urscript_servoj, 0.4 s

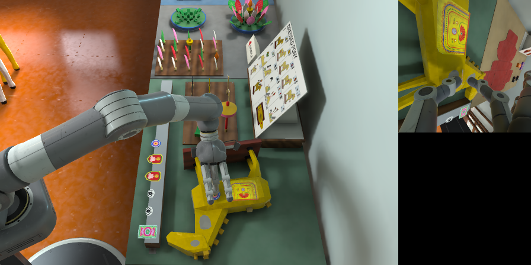R joints 16 63 29 78 -88 91 120, 650 -130 133, -21 -55 -81, -29 -76 58, 13, tips 0 -19 175, 30 125 157, 0 17 178, -30 125 157. Torso joints 792. Base. Camera 279 -698 1266, 31 55 -78, 87 -50 -1
servoj([0.2880, 1.0942, 0.5095, 1.3687, -1.5351, 1.5861, 2.0879])
rq_move(234)
set_thumb([0.000, -0.019, 0.175])
set_index([0.030, 0.125, 0.157])
set_middle([0.000, 0.017, 0.178])
set_ring([-0.030, 0.125, 0.157])
set_torso([0.792])
set_base([0.000, 0.000, 0.0000])

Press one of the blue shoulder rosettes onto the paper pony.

servoj([0.4778, 1.0661, 0.6662, 1.4634, -1.4446, 1.3893, 2.1207])
rq_move(233)
set_ring([-0.030, 0.124, 0.158])
set_base([0.000, 0.000, 0.0001])
